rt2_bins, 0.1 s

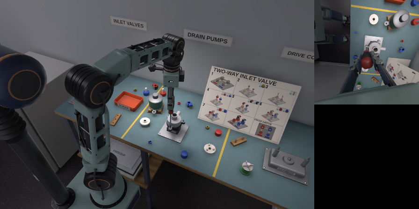R 416 -97 244, 1 1 -100, 93 36 1, 31. Base. Camera -224 -368 868, 65 35 -68, 45 -89 -2

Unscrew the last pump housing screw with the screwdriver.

0 128 127 128 128 128 167 255 128 128 128
